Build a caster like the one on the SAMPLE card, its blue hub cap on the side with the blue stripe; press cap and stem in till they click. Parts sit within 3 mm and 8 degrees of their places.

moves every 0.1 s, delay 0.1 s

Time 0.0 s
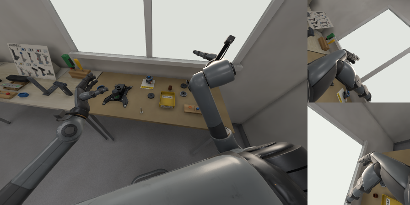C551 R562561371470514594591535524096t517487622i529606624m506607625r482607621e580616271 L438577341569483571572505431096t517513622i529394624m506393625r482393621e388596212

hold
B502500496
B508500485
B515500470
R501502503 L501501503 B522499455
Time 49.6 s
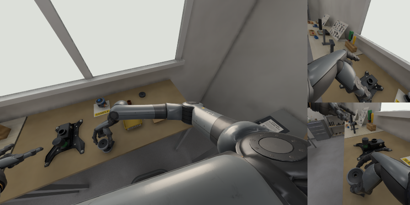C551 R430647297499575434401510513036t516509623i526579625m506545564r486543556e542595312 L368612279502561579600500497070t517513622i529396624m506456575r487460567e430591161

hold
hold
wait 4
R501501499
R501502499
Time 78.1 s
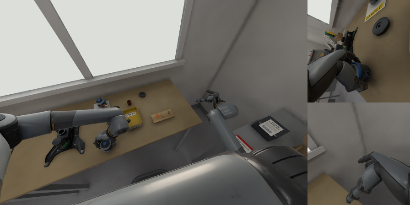C551 R587634369451561562578500562070t517487622i529605624m506544575r487540567e591612234 L431658298489591461596500472051t517491624i527414625m506432624r485426621e395566278

hold
R491502498500495497500t500504501i500495501 L500491500
R480503496499490494500t500510501i499490501 L500483499502501498500
R473503494498487492500t500512501i499489501 L500483499507503494500
R468502493498485491500t500513499i499488497 L499488498512505490500
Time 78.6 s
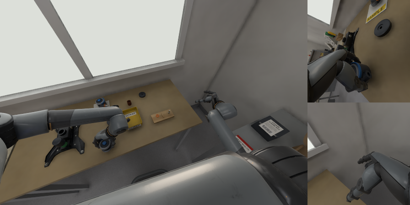C551 R583635368449564558574497568064t517492623i528600625m506544575r487540567e593610234 L431655298490592462596499472051t517491624i527414625m506433624r485427621e393563277

R466502493498484491500t500512493i499488492 L498490497513505489500
R466503493498484491500t500514485i499488486 L498491498514505488500
R467503493499484490500t500512486i499489487e519485509 L498493503514505488500
R466502493499484490500t500510491i499491492e519485513 L497493509513505488500
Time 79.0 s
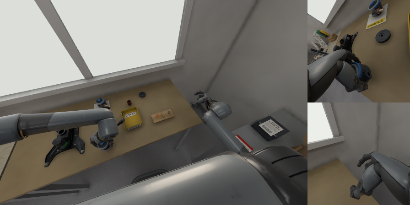C551 R569637365447573544555491583037t517509617i527583617m506544575r487540567e599606236 L431650299503598480593490464051t517491624i527414625m506433624r485427621e384556267

R466503493498484491500t500501500i500498499r500500499e517486516 L496494518513505489500
R466503494498483491500t500500499i500500499r500501500e515487519 L494495524513505489500
R466503494498483491500t500501499i500498499e514487522 L495496523514505488500
R466503494498484491500t501506498i500494498m500500499r500500499 L497498518514505488500
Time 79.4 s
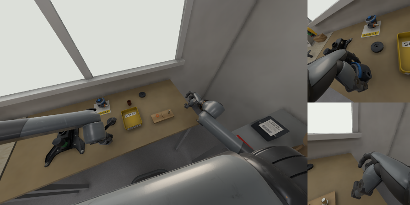C551 R554638362449581529532486594027t517516610i527576610m506544575r487540566e606600242 L430648306519598499587483454051t517491624i527414625m506433624r485427621e378550256

R465503493498484491500t500499499i500498500m500500501r500499500 L499499512514506488500
R465503493498484490500t500500499 L499500508514506488500
R466503493498484490500t499500500m500500501r500500501 L500500505514505488500t501472496i499513499m500508498
R466504493498484491500t500501500 L501501504514505488500
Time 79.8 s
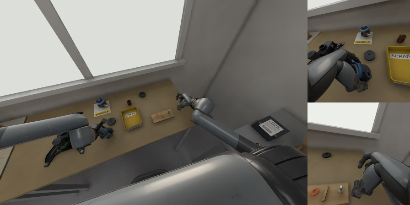C551 R539640359456589515507486599024t517518608i526573609m506544575r487540566e610596253 L430647313537591517579478443051t517491624i527414625m506433624r485427621e374548246

R468504493498485491500 L502502501513504488500
R470504493498486492500e499498517 L503503498512504489500e496509477
R476504495499488493500e497495525 L505503497510504491500e497520470
R482504496499491495500 L503501496508503494500e499526465
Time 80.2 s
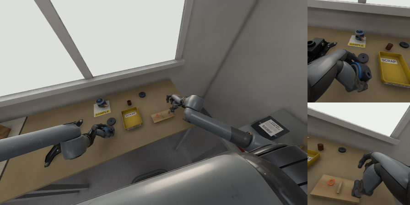C551 R526642355466594504483489598023t517519608i526574609m506544575r487540567e610595264 L431648314554579530571478433051t517491624i527414625m506433624r485427621e372550236

R487503497499494496500 L501501496506502495500e501527463
R488502497499494497500 L500500497505501496500e503525465
R488502497499494497500 L501501497505501496500e505523471
R486503497499493496500 L502502497507502495500e506522470
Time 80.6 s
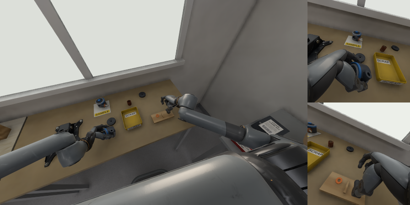C551 R519644354473596499471492595023t517519608i526574609m506544575r487540567e609593272 L433648313561571535566478428051t517491624i527414625m506433624r485427621e372561222

R479507496499490494500 L503503495510503492500
R474511494499487493500 L504503493512504489500
R476513494499488493500 L502504493513505488500
R483514496499490494500 L502506495514505488500
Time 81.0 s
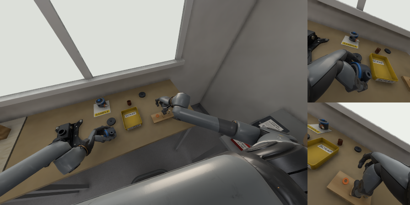C551 R511647352481598495456497590023t517519608i526574609m506544575r487540567e604594280 L434649311570559540560481422051t517491624i527414625m506433624r485427621e376572207

R492510498499494496500 L503507498514505488500
L503507501514505488500e510522499
R500500500 L502507503513505489500e506519509
L500506504512504490500e504516512
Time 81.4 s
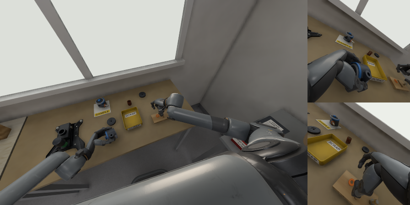C551 R507651351488599492448501585023t517519608i526574609m506544575r487540567e601595284 L435652310582537544551488415051t517491624i527414625m506433624r485427621e382582202

L500503502507502494500e503510508
hold
hold
hold
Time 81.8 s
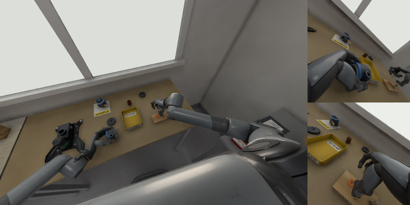C551 R507651351488599492448501585023t517519608i526574609m506544575r487540567e601595284 L436653311586524545547493412051t517491624i527414625m506433624r485427621e383586205

hold
L500500500
hold
L500502500
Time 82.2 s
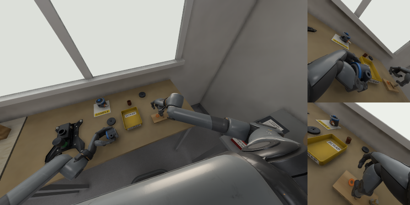C551 R507651351488599492448501585023t517519608i526574609m506544575r487540567e601595284 L436653311586524545547493412051t517491624i527414625m506433624r485427621e383586205

L500504500498500501500
L500505500497500501500e496496506
L500505500497500502500e496496507
L500505500e497497505
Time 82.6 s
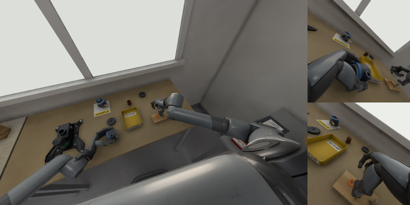C551 R507651351488599492448501585023t517519608i526574609m506544575r487540567e601595284 L436654311586526544547491412051t517491624i527414625m506433624r485427621e382586207

L501505500
L500504500
L500504500t503472496i499513499m500508498
L500504500e498499506
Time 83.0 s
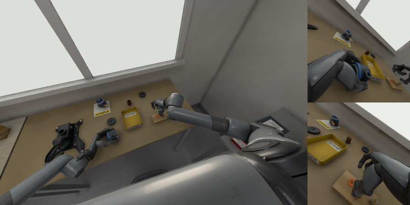C551 R507651351488599492448501586023t517519608i526574609m506544575r487540567e601595284 L436657311586528544547491412051t517491624i527414625m506433624r485427621e382586208

L500505499
L500499500e501501497
hold
L500500500
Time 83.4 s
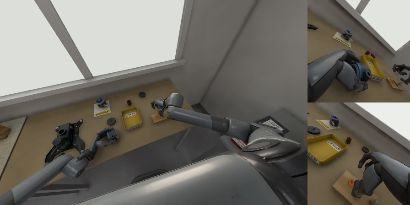C551 R507651351488599492448501586023t517519608i526574609m506544575r487540567e601595284 L436657311586528544547491412051t518491624i527414625m506433624r485428621e382586209

hold
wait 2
L500502499
L500504499
L500504499499500500500
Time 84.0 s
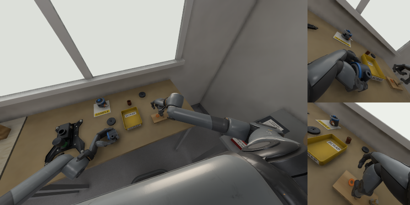C551 R507651351488599492448501585023t517519608i526574609m506544575r487540567e601595285 L436657311586527544547491412051t518491624i527414625m506433625r485428621e382586208

hold
hold
hold
R502509498t500502500i500498500
R504519496i500497499m500500499r500500499
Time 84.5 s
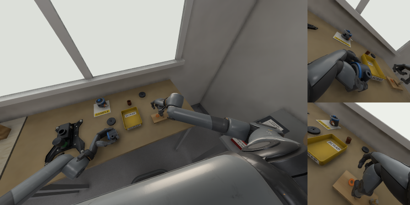C551 R507651351488599492448500585023t517519608i526574609m506544575r487540567e601595285 L436657311586528544547492412051t518491624i527414625m506433625r485428621e382586209

R504526496i500498500
R503527497t500502499i500498499
R501522498t500501500i500500501
R500514500m500500501r500500501
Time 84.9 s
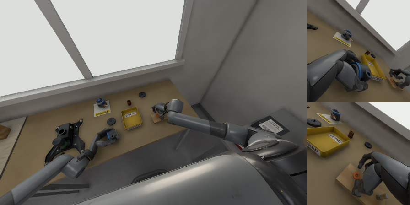C551 R508662349488599492448501585019t517521607i526571609m506544574r487540566e600598281 L436657311586528544547492412051t518491624i527414625m506433625r485428620e382586209

Ri500501500
R500503500i500501500
hold
Rt500499501 Lt501473495i500514499
Rt500502501i500498501
Rt500504501i500496501
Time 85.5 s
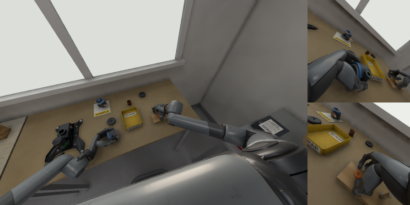C551 R508663349488599492448500585019t517521607i526571609m506544575r487540567e599599281 L436657312586528544547492412051t517491624i527414625m506433625r485428621e382586209

R501502500i500495500
R501502500t500504500i500495500
Ri500495500
R500501501t500503500i500495500
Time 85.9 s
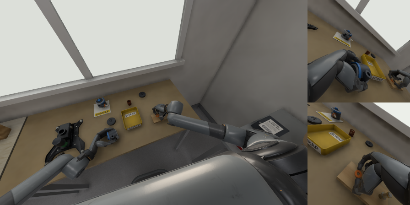C551 R508663349488599492448501585013t518525607i526566609m506544575r487540567e599599281 L436657312586528544547492412051t517491623i527414625m506433625r485428621e382586209

Ri500495500
Rt500503500i500495500
Rt500499500i500499500
Rt500502499i500498498m500500498r500500498
Rt500503499i500497498m500500497r500500497
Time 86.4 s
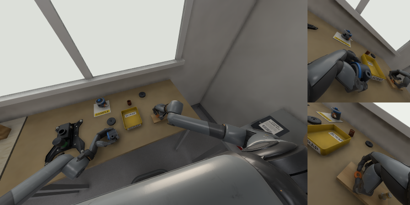C551 R508663349488599492448501585010t518526608i525561609m506544575r487540567e599599281 L436657312586528544547492412051t517491623i527414625m506433625r485428621e382586209

R500502500t500504499i500496498
Rm500500497r500500497
Rm500500497r500500497
Rm500500497r500500497
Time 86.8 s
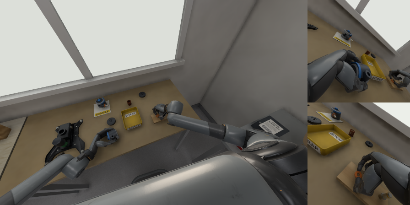C551 R508663349488599492448500585009t517527607i525562609m506544572r487540563e599599281 L436657312586528544547492412051t517491623i527414625m506433625r485428621e382586209

R500499501m500500497r500500497
R500492500500499500500
R498484499500498500500m500500497r500501498
R486477495500495500500 Li500513499r499501500
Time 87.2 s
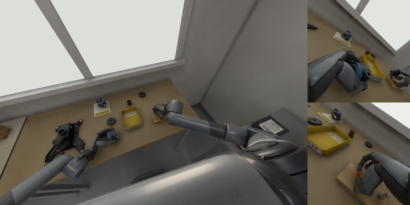C551 R508661349488599492447500585009t517528608i525562609m506544568r487540560e600599281 L436657311586528544547492412051t517491623i527414625m506433625r485428620e382586209

R472474489500493500500t501501499i500496499m500501498r500501499
R462478484500491500500i500497499m500501500r500501500
R457483482500491500500m500500501r500500501
R454486480500491500500t500501499m500500502
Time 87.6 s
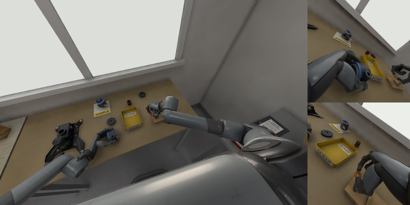C551 R496651344489599491438500579009t518528608i525562609m506545566r487542559e597598286 L436657311586528544547492412051t517491623i527414625m506433625r485428621e382586209

R454488480500491500500
R454490480500490500500 Li500514499r499501500
R454491479500490500500 Li500514499r499501500
R454492478500491500500e467506516 Li500514499r499501500
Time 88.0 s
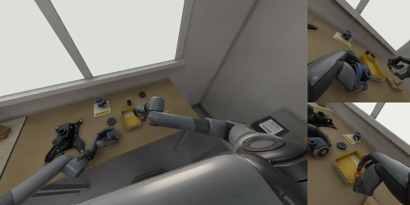C551 R476646335491599490428500569009t518528608i525562609m506544568r487541560e585603292 L436657311586528544547492412051t517491623i527414625m506433625r485428620e382586209

R454493478500491500500 Li500513499r499501500
R455495478500491500500 Li500513499r499501500
R455497476500490501500 Li500513499r499501500
R458499476500491501500 Li500514499r499501500
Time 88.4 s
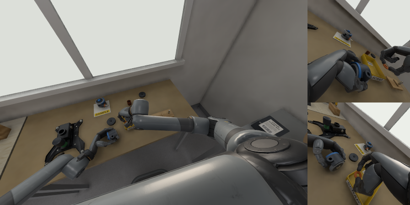C551 R456643325493599489419500558009t518528608i525562609m506544568r487541560e570605299 L436657311586528544547492412051t517491623i527414625m506433625r485428620e382586209

R462502476500492500500 Li500514499r499501500
R473505480500494500500 Li500514499r499501500
R484507486500496500500 Li500513499r499501500
R493505493 Li500513499r499501500
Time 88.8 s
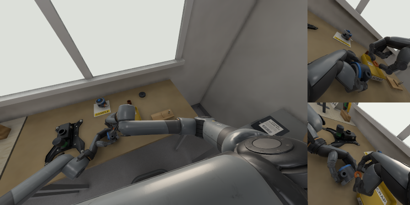C551 R442645315494599489413500549009t518528608i525562609m506545568r487541560e557607300 L436657311586528544547492412051t517491623i527414625m506433625r485428621e382586209

R498502497500499501500 Li500513499r499501500
Li500514499r499501500
Li500514499r499501500
R500500500499500500500 Li500514499r499501500
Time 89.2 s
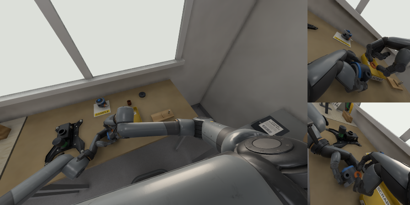C551 R441646314493599489412500548009t518528608i525562609m506545568r487541560e555607300 L436657311586528544547492412051t517491623i527414624m506433625r485428621e382586209

R498501493496500500500 Li500514499r499501500
R497503485494500500500 Li500514499r499501500
R497506483494500500500 Li500514499r499501500
R498508487495500499500 Li500514499r499501500
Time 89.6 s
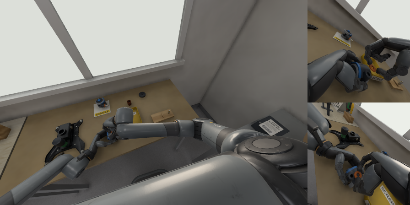C551 R440646309493598483412502548009t518528608i525562609m506545568r487541560e555608299 L436657311586528544547492412051t517491623i527414624m506433625r485428620e382586209

R499506493 Li500514499r499501500
R500502498498500500500 Li500514499r499501500
Li500513499r499501500
R500500501 Li500513499r499501500
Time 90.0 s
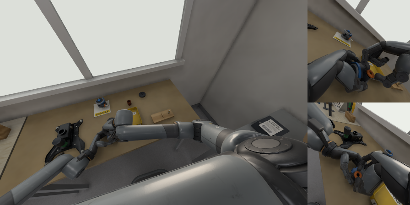C551 R440648307494597479412505548009t518528608i525562609m506545568r487541560e554609298 L436657311586528544547492412051t517491623i527414624m506433625r485428620e382586209

Li500514499r499501500
Lt502473496i500514499r499501500
R499500501 Li500514499r499501500
Li500514500r499501500
Li500514500r499501500
R500501501 Li500514499r499501500
Li500514499r499501500
Li500514499r499501501
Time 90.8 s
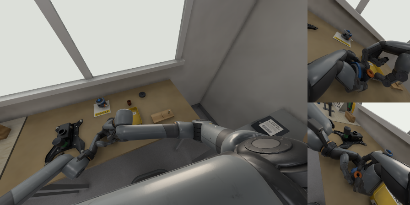C551 R440648307494597479412505548009t518528608i525562609m506545568r487541560e554609298 L436657311586528544547492412051t517491623i527414625m506433625r485428620e382586209

R500501500 Li500513499r499501501
R500503500 Li500513499r499501500
R500505500 Li500514499r499502500
R500505500 Li500514499r499502500
R500500500 L500500500500500500500i500514499r499502500
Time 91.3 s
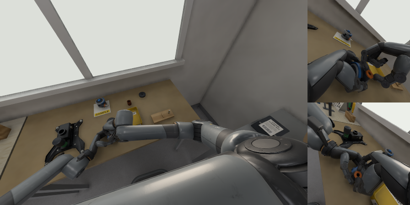C551 R440649307494597479412505548009t518528608i525562609m506545568r487541560e554609297 L436657311586528544547492412051t517491623i527414625m506433625r485428621e382586209

R500499501 Li500513499r499502500
Li500513499r499502500
Li500514499r499502500
Li500514499r499502500
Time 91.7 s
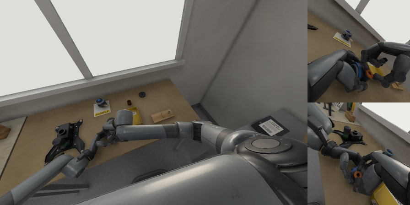C551 R440649307494597478412505548009t518528608i525562609m506545568r487541560e554609297 L436657311586528544547492412051t517491623i527414624m506433625r485428621e382586208

Li500514499r499502500
Rr500500501 Li500514499r499502500
Rt500501500i500499499 L500501500i500514499r499502500
Rt500499500i500501500r500500499 L500502500i500514499r499501500
R500499500r500500499 Li500514499r499501500
Rt500498500i500502500 L500502500i500514499r499500500
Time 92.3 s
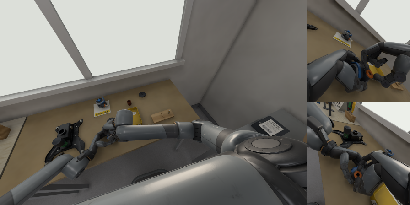C551 R440649307494597478412505548009t517527608i525562609m506545568r487541561e554609297 L436657311586528544547492412051t517491623i527414624m506433625r485428621e382586208

Rt500494500i501507500m500500503r500499503 Li500514499r499501500
Rt500496500m500499505r500499505 Li500514499r499501500
Rt500498500r500499505 Li500514499r499501500
Rt500501500i500500499m500500504r500500504 Li500514499r499500500
